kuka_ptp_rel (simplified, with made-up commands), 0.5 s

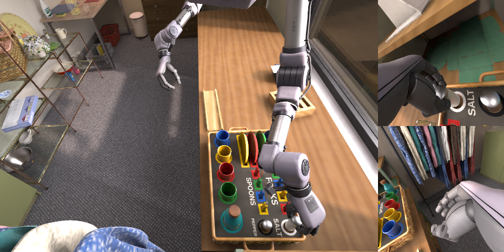R joints -59 3 139 40 -40 15, 177 -156 273, 9 72 -69, 96 -25 -14, 26, tips 15 26 125, 22 67 125, 5 67 125, -13 68 122, -33 68 109. L joints 7 15 68 -20 -57 69, 467 487 142, 0 0 -100, -50 -86 0, 25, tips 15 -25 124, 22 -64 125, 5 -65 125, -12 -43 56, -28 -40 50. Torso joints 712. Base. Camera 751 333 851, -51 -39 -77, -52 85 -9

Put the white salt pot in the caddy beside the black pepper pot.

R: GRIP(25.8)
L: PTP_REL {A1 0.88, A2 -0.70, A3 -3.80, A4 -2.37, A5 2.65, A6 1.60}
L: GRIP(10.3)
